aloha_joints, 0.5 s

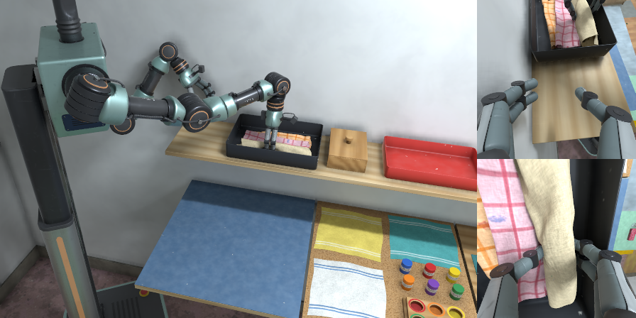R joints 61 -14 38 -10 -103 133, 660 -116 1147, -5 -7 -100, -54 -83 9, 32, tips 0 -25 145, 12 24 146, -12 24 146. L joints 12 -8 133 16 -113 58, 489 133 1228, 49 -37 -79, -66 -75 -5, 58, tips 0 38 146, 12 -37 147, -12 -37 147. Torso joints 930. Base. Camera 100 -1293 1975, 29 77 -56, 94 -33 2
[0.206, -0.136, 2.326, 0.277, -1.973, 1.009, 0.46, 0.000, 0.038, 0.146, 0.012, -0.037, 0.147, -0.012, -0.037, 0.147, 1.071, -0.240, 0.666, -0.182, -1.806, 2.327, 0.25, 0.000, -0.025, 0.145, 0.012, 0.024, 0.146, -0.012, 0.024, 0.146, 0.930, 0.000, 0.000, 0.000]

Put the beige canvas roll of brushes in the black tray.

[0.205, -0.136, 2.326, 0.277, -1.972, 1.008, 0.46, 0.000, 0.037, 0.146, 0.012, -0.037, 0.147, -0.012, -0.036, 0.146, 1.060, -0.238, 0.727, -0.172, -1.841, 2.319, 0.36, 0.000, -0.032, 0.145, 0.012, 0.030, 0.146, -0.012, 0.030, 0.146, 0.930, 0.000, 0.000, 0.000]
